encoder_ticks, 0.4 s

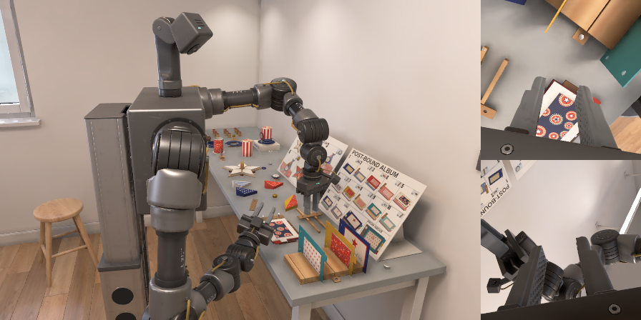R joints -9 17 -48 112 -2 17 19, 345 48 172, 55 76 35, -83 50 24, 32. L joints 97 9 -112 96 -67 2 -63, 511 69 147, 4 -2 -100, -87 -49 -3, 32. Torso joints 795. Base. Camera 88 -984 731, 15 93 -34, 99 -15 1
1944,2243,1501,3325,2025,2242,2269,32,3154,2147,769,3144,1290,2076,1329,32,795,0,0,2048

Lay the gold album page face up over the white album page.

1941,2242,1502,3322,2027,2241,2268,32,3165,1987,715,2879,1306,2205,1013,32,795,0,0,2048
